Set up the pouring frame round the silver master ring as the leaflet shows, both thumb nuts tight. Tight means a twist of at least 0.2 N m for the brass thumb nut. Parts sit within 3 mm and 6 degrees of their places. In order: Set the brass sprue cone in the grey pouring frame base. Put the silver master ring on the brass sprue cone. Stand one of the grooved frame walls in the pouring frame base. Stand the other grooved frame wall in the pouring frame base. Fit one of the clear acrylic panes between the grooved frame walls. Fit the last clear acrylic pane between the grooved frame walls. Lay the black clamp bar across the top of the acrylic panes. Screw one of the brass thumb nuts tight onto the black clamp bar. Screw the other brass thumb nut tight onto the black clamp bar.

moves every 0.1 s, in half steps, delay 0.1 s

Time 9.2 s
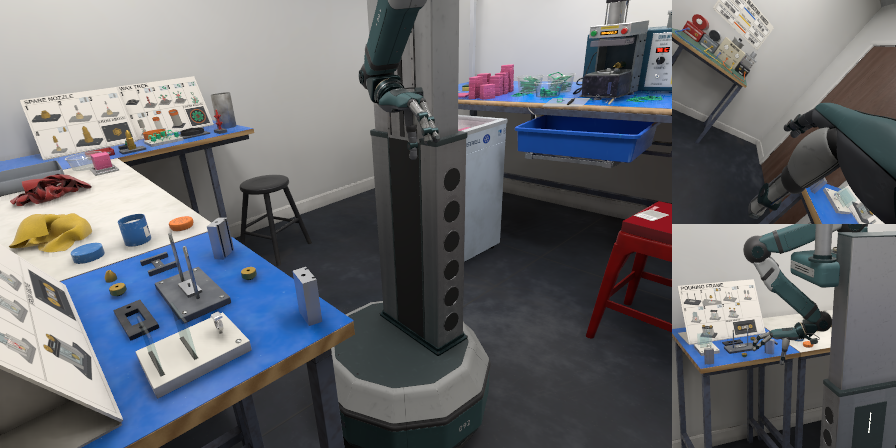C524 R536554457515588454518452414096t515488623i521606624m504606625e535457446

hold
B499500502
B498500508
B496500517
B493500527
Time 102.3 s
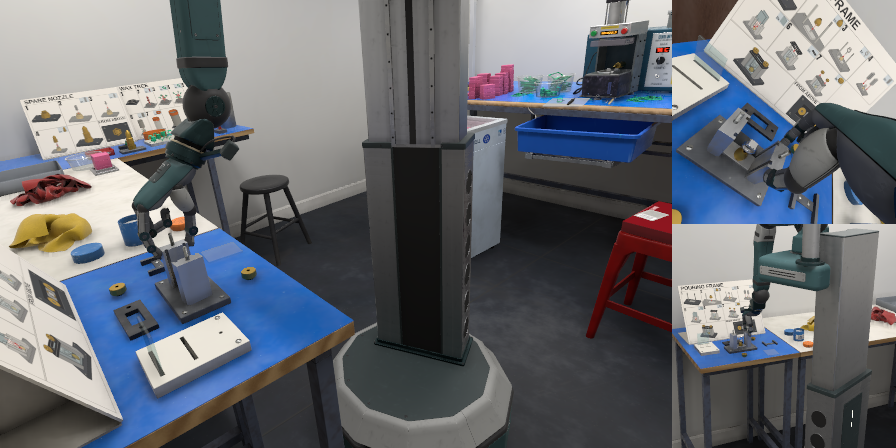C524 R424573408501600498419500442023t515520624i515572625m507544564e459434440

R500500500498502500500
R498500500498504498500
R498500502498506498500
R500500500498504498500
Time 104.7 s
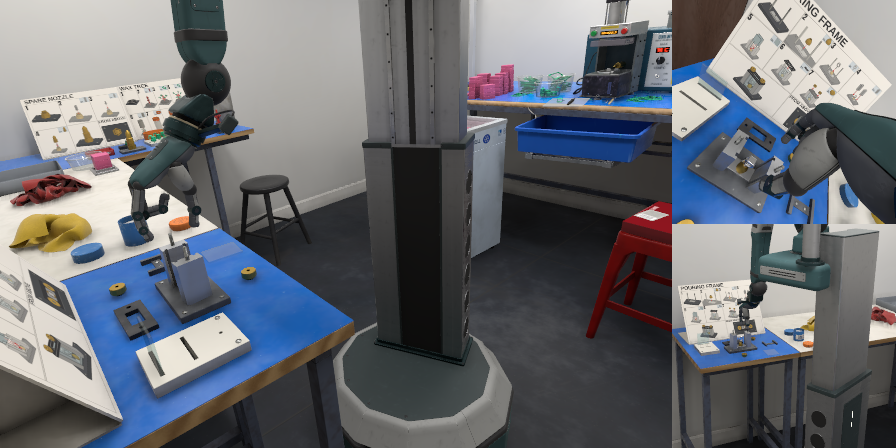C524 R428562403503600495418499442037t515511625i515582626m507543574e462424437

R532510458
R518522478498496498500
R506520490
R503512497
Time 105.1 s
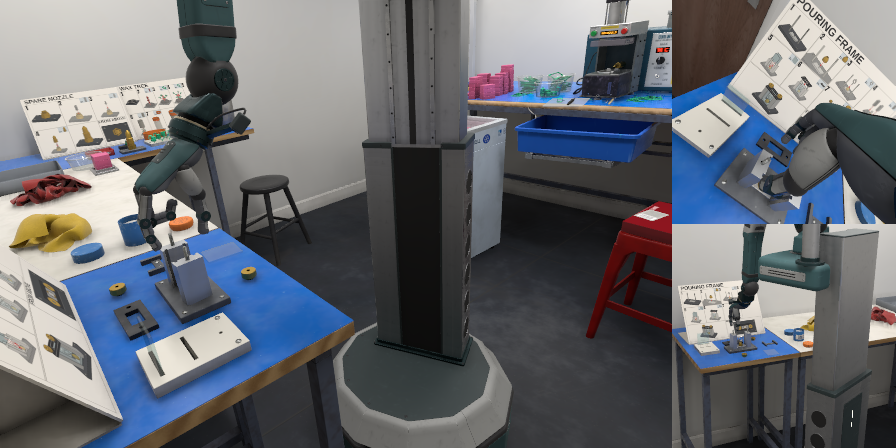C524 R434563394505600494421500438037t515511625i515582626m507543574e466425432

R502502498
hold
hold
hold
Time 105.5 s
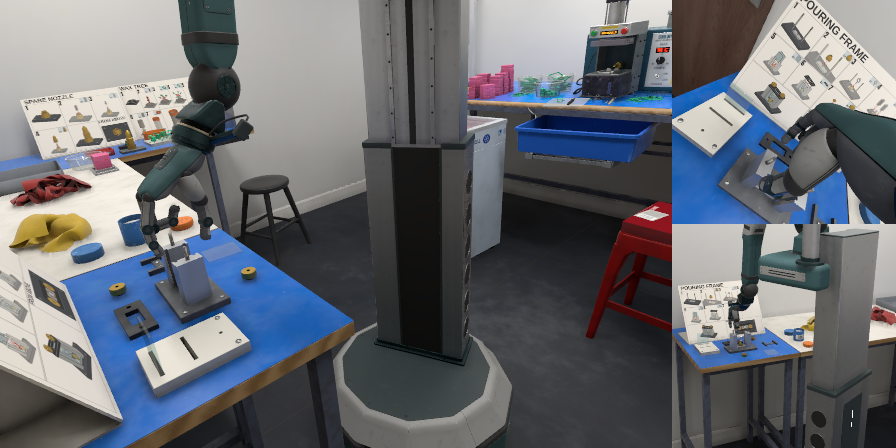C524 R434564394505600494421500438037t515511625i515582626m507543574e466426431

R500516500
R500532500t500506500i500495500
R500540502t500502500i500498500
R498536500t500508499i500492499m500500499
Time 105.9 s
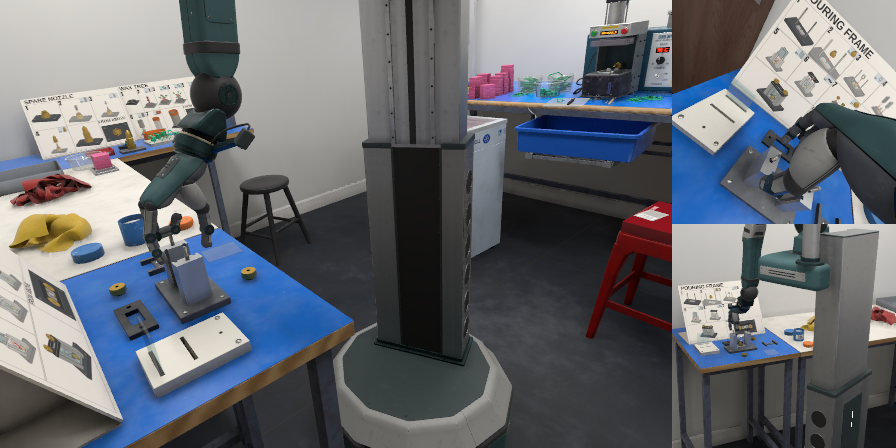C524 R434570394505600494421500438032t515514625i515579626m507543574e466432431

R498522500t500499500i500501500m500500501
hold
hold
hold
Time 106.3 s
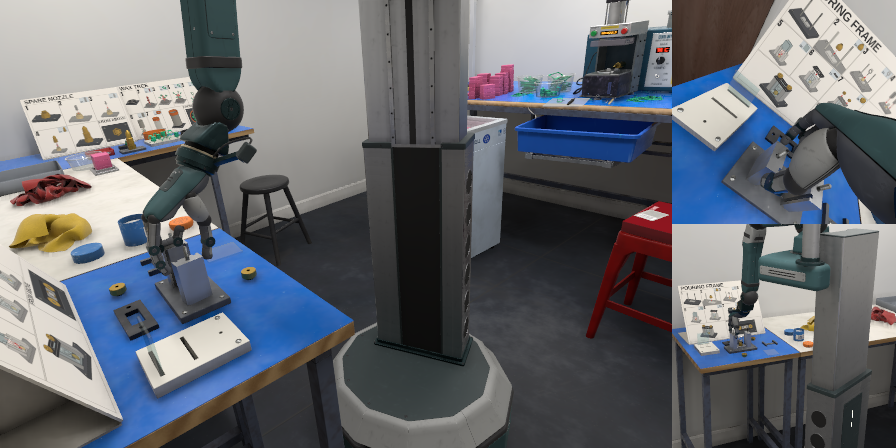C524 R434573394505600494421500438033t515514625i515580626m507543575e466434431

Rt500505500i500495500
hold
Rt500505500i500495500
Rt500505500i500494500
Rt500501500i500494500
